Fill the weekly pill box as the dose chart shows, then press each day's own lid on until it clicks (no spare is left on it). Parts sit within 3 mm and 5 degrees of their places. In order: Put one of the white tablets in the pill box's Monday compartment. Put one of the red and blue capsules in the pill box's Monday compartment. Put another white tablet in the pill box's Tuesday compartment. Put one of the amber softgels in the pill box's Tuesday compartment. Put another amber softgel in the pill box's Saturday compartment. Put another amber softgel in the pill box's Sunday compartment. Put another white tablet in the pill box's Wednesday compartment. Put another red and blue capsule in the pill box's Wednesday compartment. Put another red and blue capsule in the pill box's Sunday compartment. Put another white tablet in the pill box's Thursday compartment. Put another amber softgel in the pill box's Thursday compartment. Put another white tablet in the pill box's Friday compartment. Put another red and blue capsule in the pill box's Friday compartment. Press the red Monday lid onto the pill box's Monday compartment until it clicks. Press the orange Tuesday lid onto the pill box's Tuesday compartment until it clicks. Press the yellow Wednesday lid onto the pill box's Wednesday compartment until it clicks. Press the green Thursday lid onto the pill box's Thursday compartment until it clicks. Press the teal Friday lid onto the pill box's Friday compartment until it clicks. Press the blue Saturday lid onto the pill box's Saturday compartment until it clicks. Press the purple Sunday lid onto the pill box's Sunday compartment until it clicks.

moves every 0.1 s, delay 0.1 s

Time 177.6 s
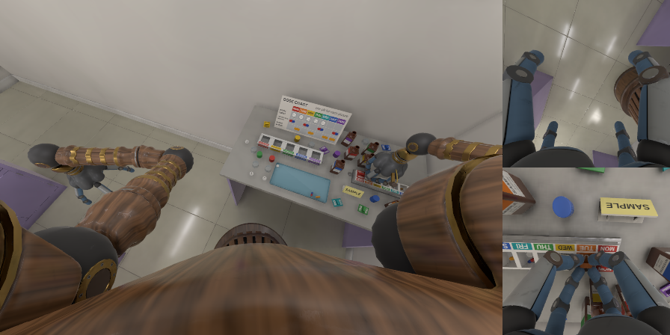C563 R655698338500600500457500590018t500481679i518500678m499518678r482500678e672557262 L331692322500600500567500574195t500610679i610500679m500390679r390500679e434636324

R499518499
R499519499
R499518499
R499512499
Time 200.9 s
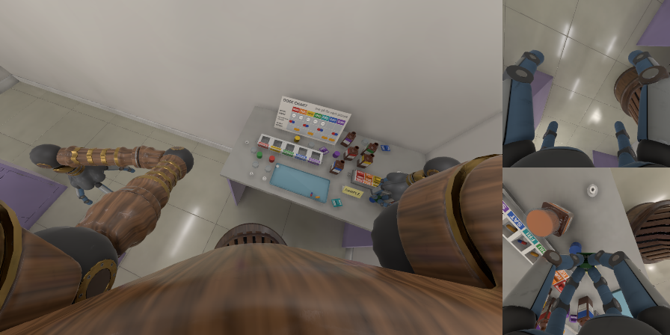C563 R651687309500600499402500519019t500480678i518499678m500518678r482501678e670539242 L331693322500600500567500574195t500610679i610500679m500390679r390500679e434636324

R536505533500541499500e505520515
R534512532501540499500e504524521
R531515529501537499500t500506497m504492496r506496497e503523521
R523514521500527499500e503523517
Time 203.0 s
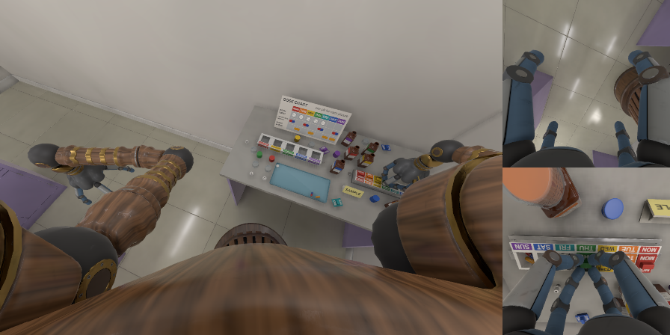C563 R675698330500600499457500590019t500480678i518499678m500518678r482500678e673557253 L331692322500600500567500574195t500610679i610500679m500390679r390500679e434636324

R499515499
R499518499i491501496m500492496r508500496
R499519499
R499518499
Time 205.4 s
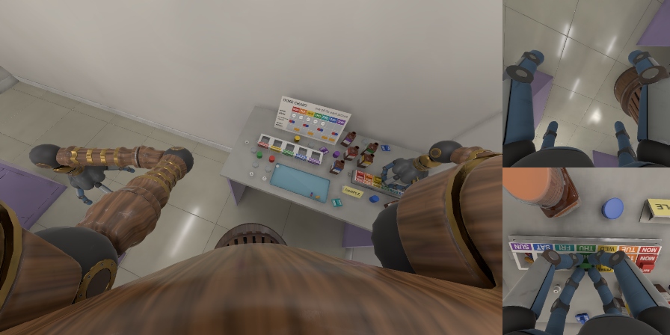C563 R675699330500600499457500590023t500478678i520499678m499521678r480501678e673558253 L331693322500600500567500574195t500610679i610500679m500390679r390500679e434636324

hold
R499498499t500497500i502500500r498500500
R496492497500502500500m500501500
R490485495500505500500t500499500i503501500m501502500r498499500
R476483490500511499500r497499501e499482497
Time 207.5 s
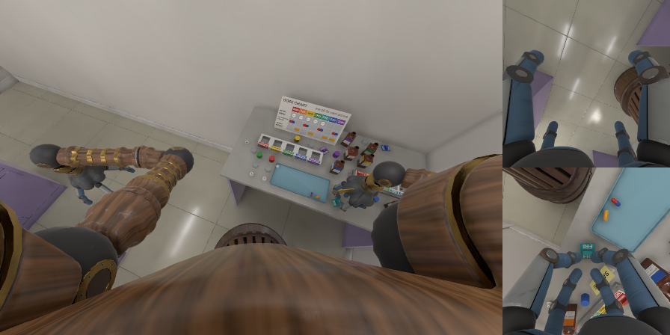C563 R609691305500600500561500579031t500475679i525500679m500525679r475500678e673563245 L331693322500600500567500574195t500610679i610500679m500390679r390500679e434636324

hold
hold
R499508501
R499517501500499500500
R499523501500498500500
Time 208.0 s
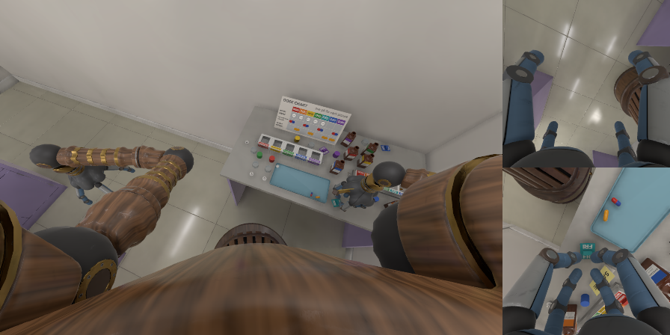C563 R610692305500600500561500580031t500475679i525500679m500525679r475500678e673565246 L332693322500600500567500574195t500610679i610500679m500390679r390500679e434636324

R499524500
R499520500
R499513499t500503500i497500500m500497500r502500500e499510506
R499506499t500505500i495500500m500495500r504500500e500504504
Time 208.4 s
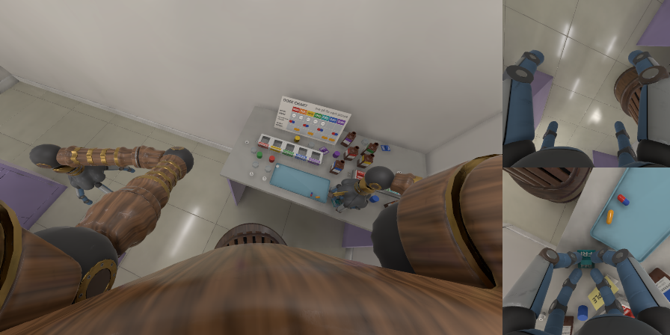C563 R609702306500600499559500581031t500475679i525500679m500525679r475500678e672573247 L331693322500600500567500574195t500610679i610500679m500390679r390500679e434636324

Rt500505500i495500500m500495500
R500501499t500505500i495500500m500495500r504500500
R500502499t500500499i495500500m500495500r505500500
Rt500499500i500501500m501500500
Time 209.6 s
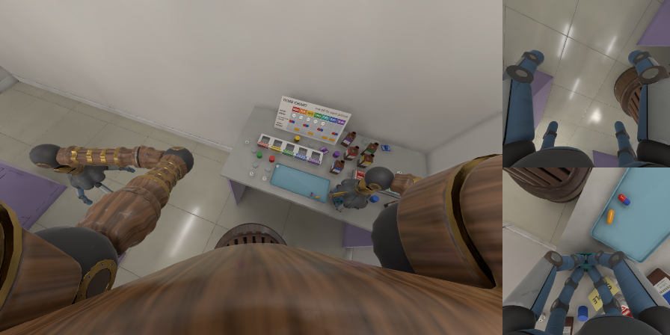C563 R609701306500600500559500581017t500482678i518499678m500519678r480500678e672572247 L331692322500600500567500574195t500610679i610500679m500390679r390500679e434636324

R499487499
R499493499
R500497499
Ri491503496
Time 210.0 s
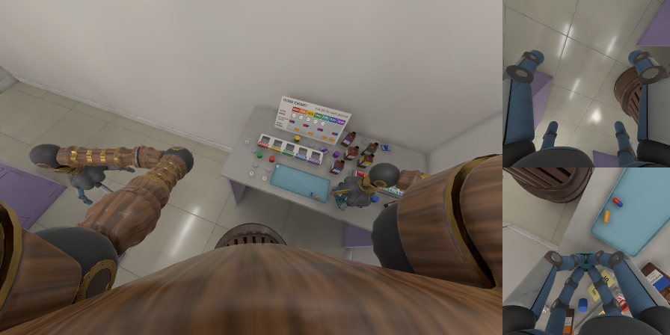C563 R609695306500600500559500581017t500482678i518499678m500519678r480500678e673567246 L331693322500600500567500574195t500610679i610500679m500390679r390500679e434636324

hold
hold
hold
hold
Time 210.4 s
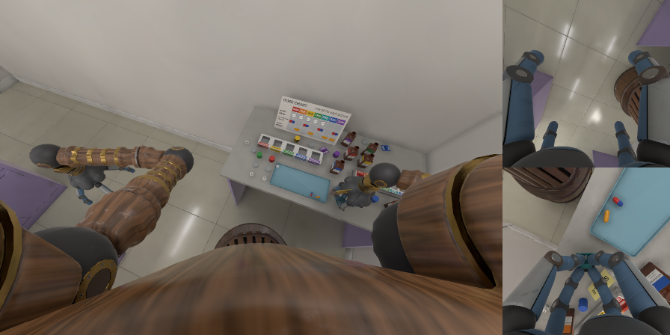C563 R609695306500600500559500581017t500482678i518500678m499519678r480500678e673567246 L331693322500600500567500574195t500610679i610500679m500390679r390500679e434636324

R499500499
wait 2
R500499499
hold
R504498500500498500500
R511496502500495500500t500507496i491503495m502490495r509499496
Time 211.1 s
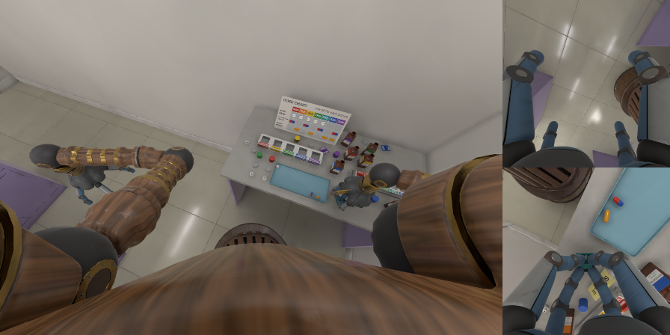C563 R610695306500600500559500581017t500482678i518500678m499519678r480500678e673567246 L331693322500600500567500574195t500610679i610500679m500390679r390500679e434636324

R521493505500492500500e501473508 Le501500500
R531489508500488500500
R539487510500484500500
R543487511500482501500
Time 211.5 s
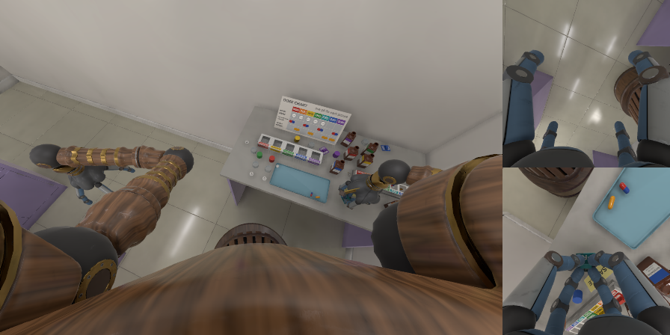C563 R619692308500600499549500587017t500483678i518500678m499519678r480501678e673556249 L331693322500600500567500574195t500610679i610500679m500390679r390500679e434636324

R545488512500482500500
R546489512501482500500e494468512
R546490511501482500500e494472511
R547491512500482500500
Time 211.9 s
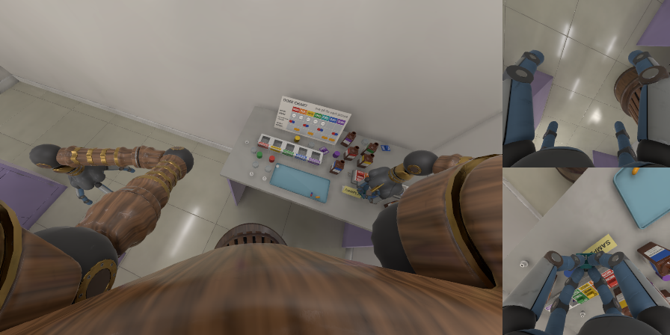C563 R638688314500600500523500597017t500483678i518500678m499519678r480501678e671540252 L331693322500600500567500574195t500610679i610500679m500390679r390500679e434636324

R546492512500481500500
R547493512500481499500
R546496511500482499500t499506497i491504495m502491495
R545501511500482500500e503511500
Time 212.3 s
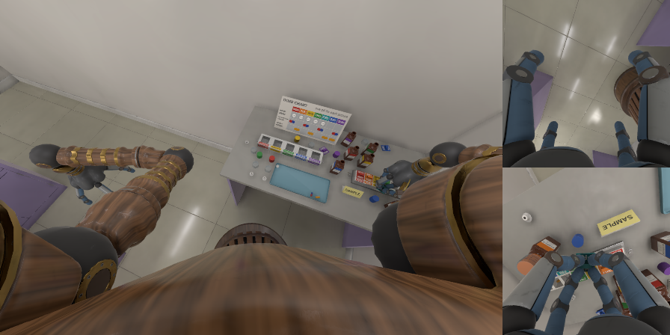C563 R659684320500600499495501600017t500483678i518500678m499519678r480501678e669533254 L331692322500600500567500574195t500610679i610500679m500390679r390500679e434636324

R543508511501482500500e504518503
R539515510501484499500
R530518507500487499500
R521515504500491499500
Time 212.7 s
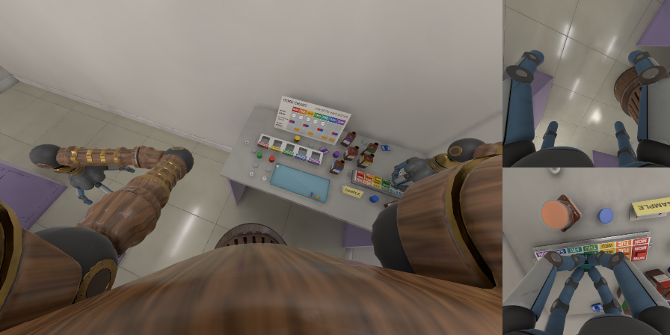C563 R678688325499600500470500595017t500483678i518500678m499519678r480501678e671541254 L331693322500600500567500574195t500610679i610500679m500390679r390500679e434636324

R511511502500495499500
R504508500
R500506499501499499500
R499505499
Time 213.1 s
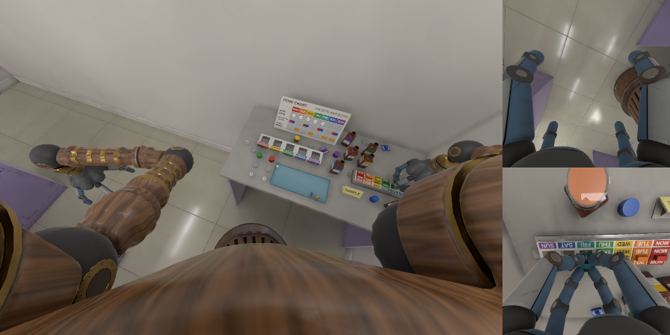C563 R684694326499600499462501592017t500483678i518500678m499519678r480501678e672549255 L331693322500600500567500574195t500610679i610500679m500390679r390500679e433636324

R499503499
R499502499
hold
hold
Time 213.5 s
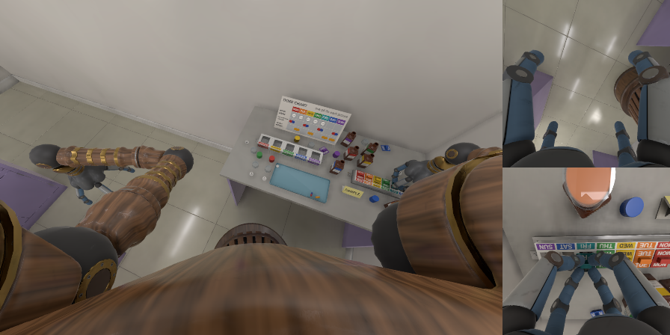C563 R685696326500600500461500592017t500483678i518500678m499519678r480501678e672550255 L331693322500600500567500574195t500610679i610500679m500390679r390500679e434636324

R499499499
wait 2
R499502499
R499505498e500503506
R499506498500499500500
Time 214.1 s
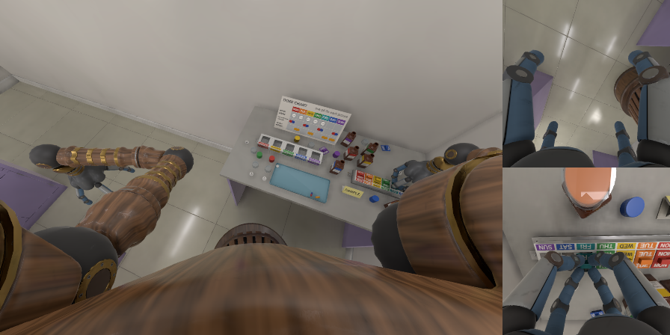C563 R685697326500600500461500592017t500483678i518500678m499519678r480501678e672551255 L331693322500600500567500574195t500610679i610500679m500390679r390500679e434636324

R499505499t499506497i491505496
R499506500
R499511499t499506497m503490496r508498497
R499515499i491500495m501490495r509499495
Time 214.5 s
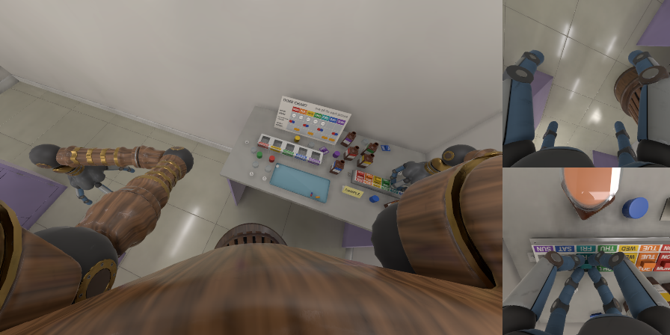C563 R685699326500600500460500592017t500483678i518500678m499519678r480501678e673552256 L331693322500600500567500574195t500610679i610500679m500390679r390500679e434636324

R499518499
R499519499
R499518499
R499512499
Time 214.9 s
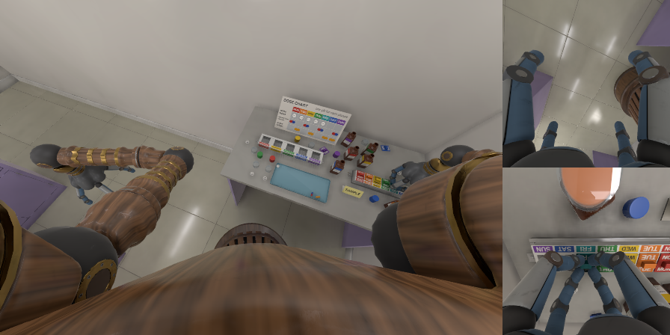C563 R686699327501600500460500592017t500483677i518500677m499519677r480501677e674553257 L332693323500600500567500574195t500610679i610500679m500390679r390500679e435636325

R499506499
R499500499
R499495499e500496501
R499494499
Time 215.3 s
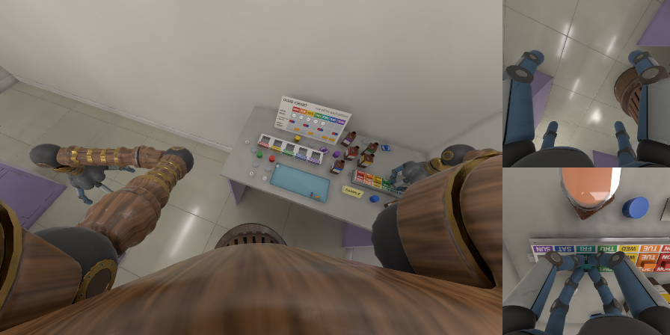C563 R685699326500600499460501592017t500482678i518500678m499519678r480501677e672552256 L331693322500600500567500574195t500610679i610500679m500390679r390500679e434636324

hold
hold
hold
hold
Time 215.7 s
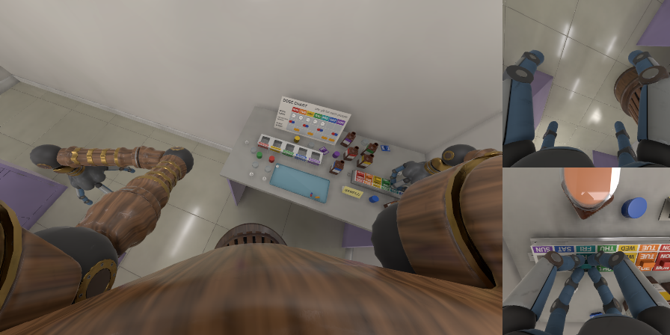C563 R684698326500600500460500592017t500483678i518499678m499519678r480501678e672552256 L331693322500600500567500574195t500610679i610500679m500390679r390500679e434636324

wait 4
R499498499
hold
hold
hold
R499500499i492503496m501489495
R499502499t500504498i494502497m501492496r507499497
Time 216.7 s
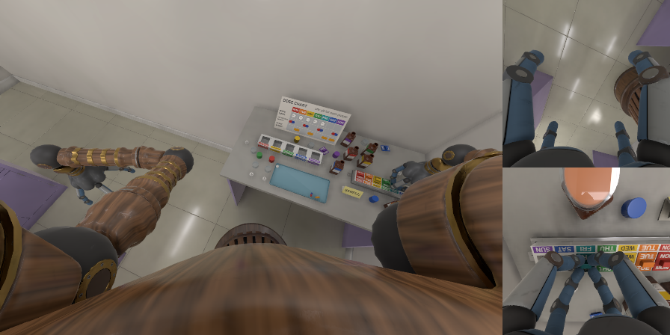C563 R684698326500600500460500592017t500483678i517499677m499519678r480501678e672551256 L331693322500600500567500574195t500610679i610500679m500390679r390500679e434636324

R499502499t500501499i498501499m500497499r502500499
Rt500499500i501500500m500501500r499500500
Rt500499500i502500500m500502500
Rt500498500i502500500m500502500r498500500
Rt500498500i503500500m500503500
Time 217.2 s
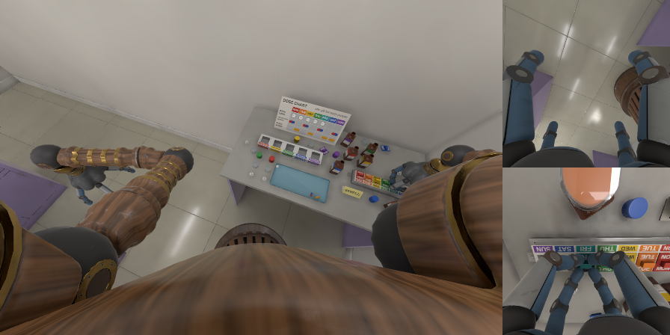C563 R684699326500600500460500592022t500480678i519499678m499521678r478501678e672552256 L331693322500600500567500574195t500610679i610500679m500390679r390500679e434636324

Rt500497500r497500500
Rr499500500
Rt500499500r501500500
hold
R499497500500501500500t500499500i501500500m500502500r500500499
R500491504500503500500
R502484510501507501500t500498500i503501500m501501500r498500500
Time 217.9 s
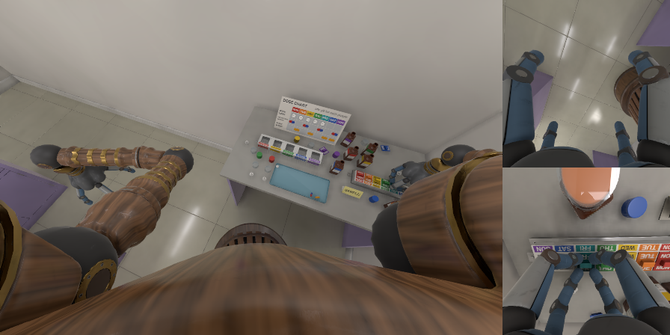C563 R684699327500600500461500592027t500477678i522499678m499524678r477501678e672552256 L331693322500600500567500574195t500610679i610500679m500390679r390500679e434636324

R506483525502517502500t500498500i503501501m501501500r498499501e499499512
R509485539503527503500i503501501e499506522
R511487549503532504500t500499500e498509526
R512489551504533504500r499500501e497510529
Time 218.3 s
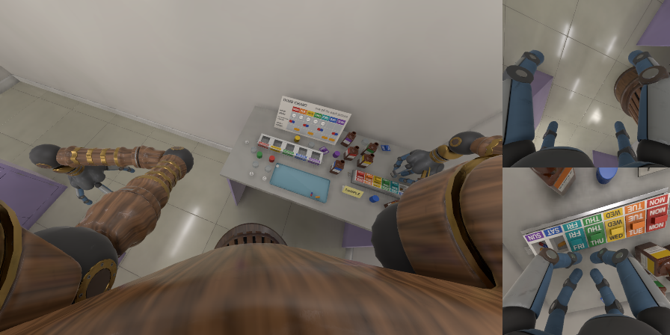C563 R688691340497600503491496600030t500475678i525500678m500525678r475500678e672551260 L331693322500600500567500574195t500610679i610500679m500390679r390500679e434636324

R512491551505534502500t500499501e497513528
R511491551506534501500e497517521
R511493550506534501500e496519523
R511496550506534500500e495522525 Le501500499
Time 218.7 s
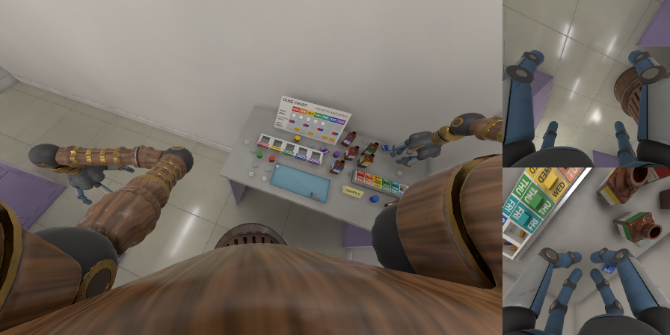C563 R693687363496599512542490590032t500474679i525500678m500525678r474500679e671555271 L331692322500600500567500574195t500610679i610500679m500390679r390500679e433636324

R511497550506534499500
R510501545506531498500e491516530
R507504531505521498500e494520520
R503507516503511498500
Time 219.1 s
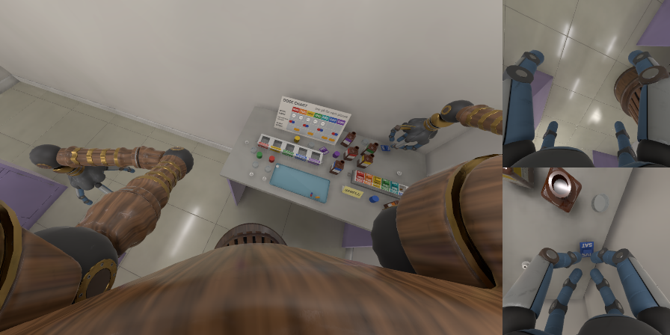C563 R698688384504598519579485560032t500474679i525500678m500525678r474500679e668565283 L331693322500600500567500574195t500610679i610500679m500390679r390500679e434637323

R501506505502505499500
hold
R500500498
hold
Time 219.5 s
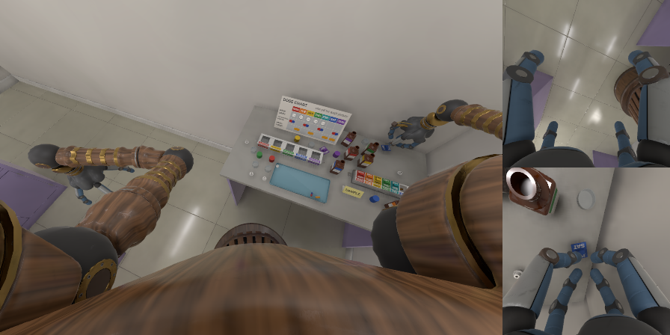C563 R699690387506598521583483554032t500474679i525500678m500525678r474500679e667568286 L331692322500600500567500574195t500610679i610500679m500390679r390500679e433636324

hold
R499498499500500499500
R499498499
hold
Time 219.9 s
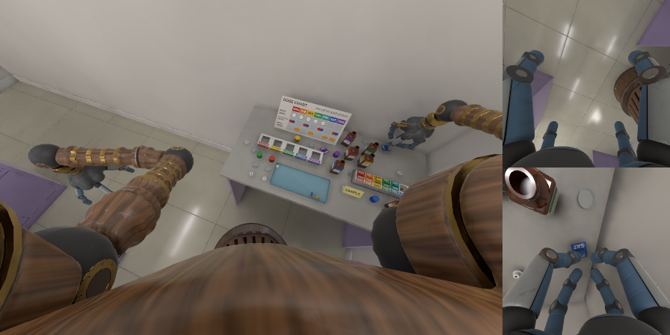C563 R699690387507598521583483554032t500474679i525500678m500525678r474500679e667568286 L331692322500600500567500574195t500610679i610500679m500390679r390500679e433636324

R499500499
R499507498
R498515498
R499522498500501500500
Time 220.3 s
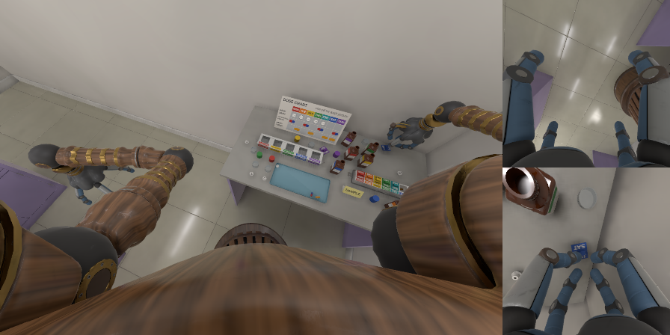C563 R699692387507598521582483554032t500474679i525500678m500525678r474500679e667569286 L331692322500600500567500574195t500610679i610500679m500390679r390500679e434636324

R499524497
R498520498
R498512499t500504500i498500501m500498501r503500500e495509507
R499505499t500506500i496500501m500496501r505500500
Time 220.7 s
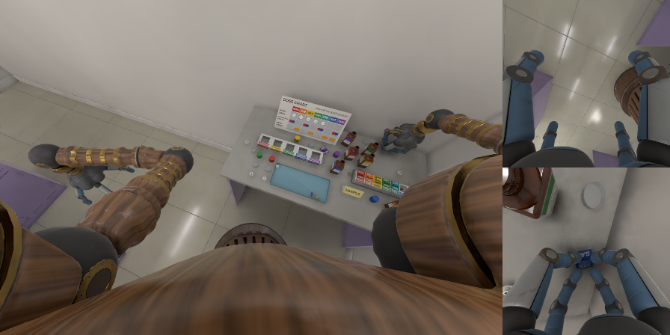C563 R698702387506598521583483553031t500475679i525500679m500525678r475500679e665577287 L331692322500600500567500574195t500610679i610500679m500390679r390500679e433636324

Rt500505500i495500500m500495500r506500500
Rt500505500i494500499m500494499r506500499
R500503500t500500501i494500499m500494499r501500499
Rt500499500i499500499m500495500
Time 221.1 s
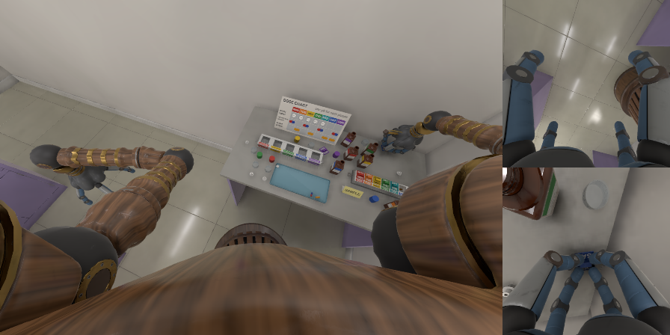C563 R699703387506598521583483553019t500482679i521500680m500520679r479501679e665578289 L332693322500600500567500574195t500610679i610500679m500390679r390500679e434637324

Rm500495500
Rt500501500i495500498m500498499r504499499
R499503499t500505499i490500496m500495496r508499497
R498503496498500501500t500507497i486500494m501491494r511499495
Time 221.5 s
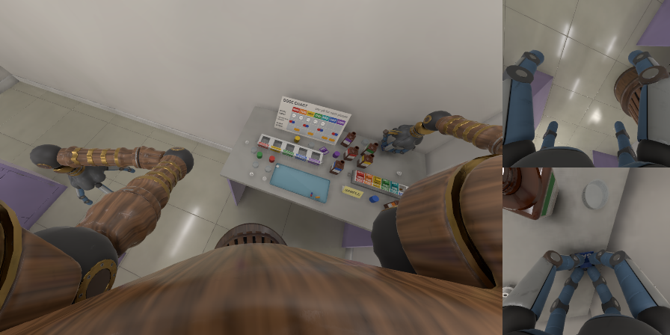C563 R699703387506598520583483553016t500482678i521500679m499517679r479501679e665578289 L332693322500600500567500574195t500610679i610500679m500390679r390500679e434637324

R498503492495500502500i488500494
R497502489493500502500i488499494
R496501487492499502500m501490495
R495501487492499502500
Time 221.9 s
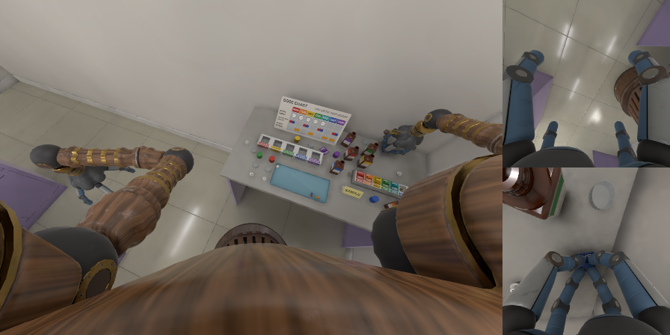C563 R698704384504599514583489554014t500484678i520500679m500517678r481502678e664579290 L331693322500600500567500574195t500610679i610500679m500390679r390500679e434636323

R495501488492500502500
R496501489493500502500
R496500490493500502500t500504498i491501496m501494497r507498497
R497500493t500501499i497500499m500498499r502499499
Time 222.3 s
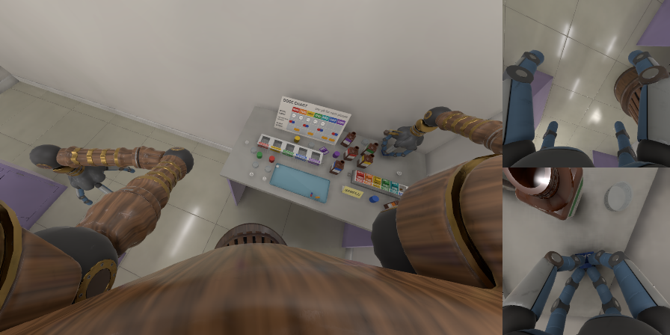C563 R697704379501600503583498556014t500483678i519499679m499516678r480502678e663579293 L331693322500600500567500574195t500610679i610500679m500390679r390500679e434636324

Rt500499500i501500500m500501500r500501500
Ri502500500m501502500r499500499
Rt500498500i502500500m501502500r499500499
Rt500498500i503500500m501503500r498500500
Rt500494500i506500500m501507500r495499500
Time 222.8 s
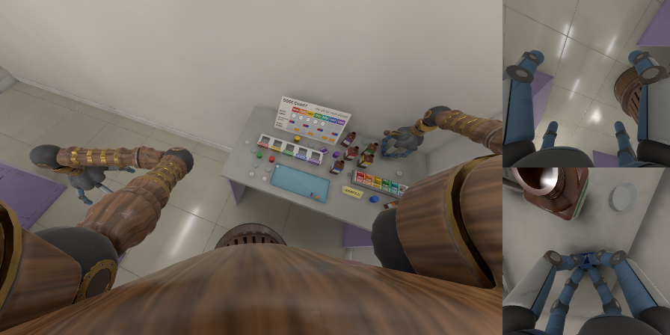C563 R696704378500600500583500556018t500481678i521500678m499519678r478502678e662579294 L331693322500600500567500574195t500610679i610500679m500390679r390500679e434636324

Ri507500500m501507500r495499500
Rt500495501i507500501m500505501r494498501
Rt500496501r495498501
R499498499t500496501m500502501r495498501
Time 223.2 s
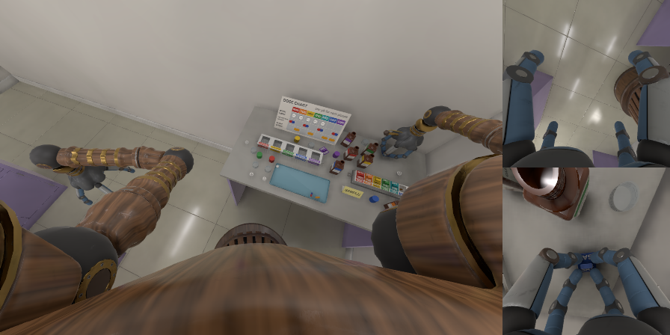C563 R696704378500600500583500556029t500476678i526500678m500524678r474501678e662579294 L331693322500600500567500574195t500610679i610500679m500390679r390500679e434636323

R499494499t500496501m500502501
R499487499t500499500i501500500m501500500r499500500e501491502
R499478499t500504499i495500498m500495498r506501498e503485500
R499473499t500508497i490500496m500490496r511501496e503483498
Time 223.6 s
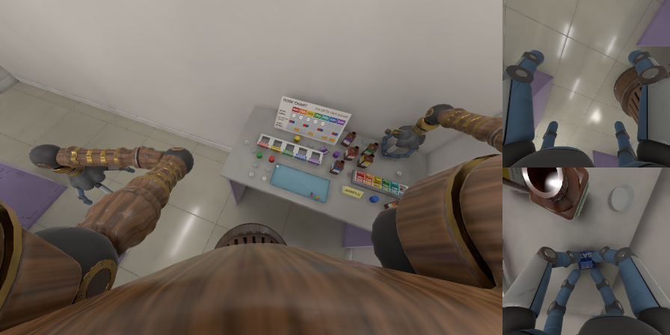C563 R696700378500600500583500556033t500473679i528500679m500525679r470499679e662577294 L331692321500600500567500574195t500610679i610500679m500390679r390500679e433636323

R499475499t500500501i498500501m500501501r503500501e502486499
R499481499t500500501i499500500m499500500r501500500
R499491499t500496502i504500502m500506502r497500502
hold
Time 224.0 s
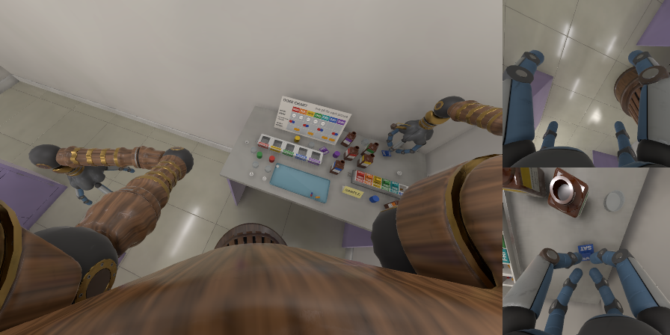C563 R696691378500600500583500556027t500476679i523500678m500522678r476500678e664569292 L331693322500600500567500574195t500610679i610500679m500390679r390500679e434636324

R499499499
hold
R499499498500499500500
R499506499500495500500
